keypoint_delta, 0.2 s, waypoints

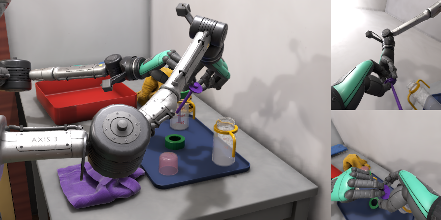R 76 344 1009, -43 84 33, 74 11 66, 43, tips 15 18 124, 23 76 125, 6 76 125, -10 40 66, -22 39 60. L 61 340 1019, 84 47 -29, -36 86 35, 4, tips 15 -37 124, 23 -56 125, 6 -55 125, -10 -42 56, -22 -42 51. Base. Camera 530, 0 38 93, 100 -1 0

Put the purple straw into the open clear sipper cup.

R500500500507501506493499494t500505500i500495500m500494500r500500500l500500500 L501500499500497500497505502t501491496i499505498m500505498r500500500l501501500 B500500500
